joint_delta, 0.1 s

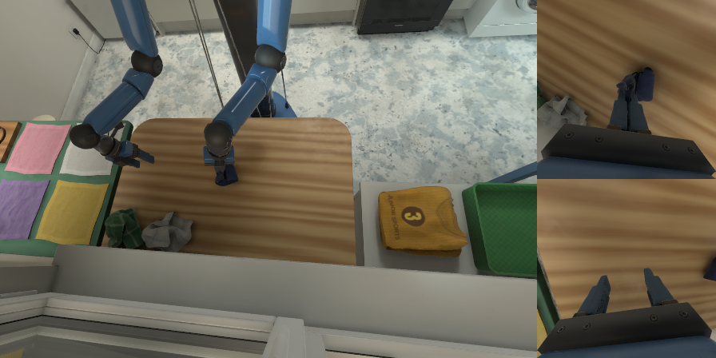R joints 21 17 85 11 -108 -30, 498 -331 230, -4 21 -98, -21 96 21, 60. L joints -22 17 86 14 -93 36, 519 -19 245, 6 -28 -96, -20 93 -29, 7. Torso joints 717. Base. Camera 812 276 1028, -31 -14 -94, -8 99 -12

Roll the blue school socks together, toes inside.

L517474531523520520499 B500500500
